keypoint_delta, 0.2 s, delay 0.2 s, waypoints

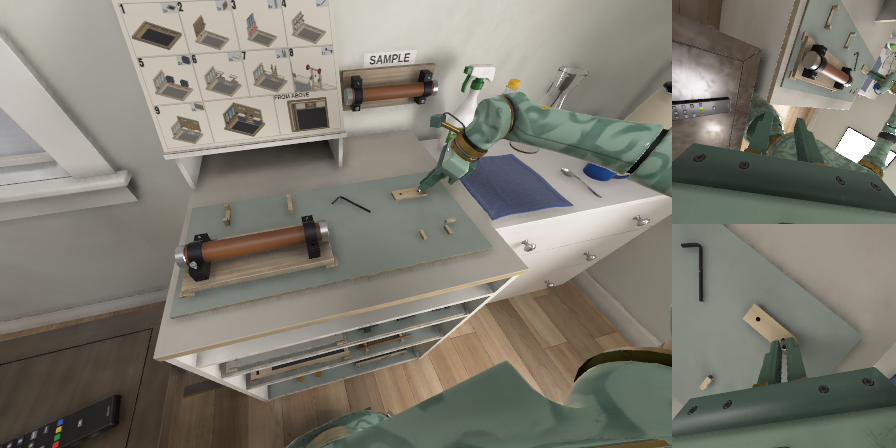R 227 402 477, -37 91 17, 42 0 91, 9. L -416 260 111, 58 79 21, 74 -62 27, 30. Base. Head -20 49. Camera 444, 0 76 65, 100 0 0

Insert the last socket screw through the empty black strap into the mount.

R486471488503500507496500492 L500500500 B500500500
